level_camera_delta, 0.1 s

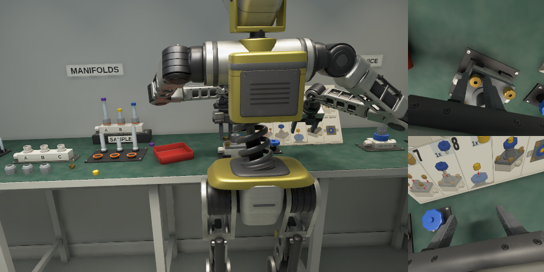R 424 346 1146, 1 85 52, 100 0 -1, 76. L 88 376 1169, 0 100 0, 98 0 21, 28. Base. Camera 451, -1 30 95, 100 3 0

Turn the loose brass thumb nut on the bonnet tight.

L501500500500440501500 B500500500
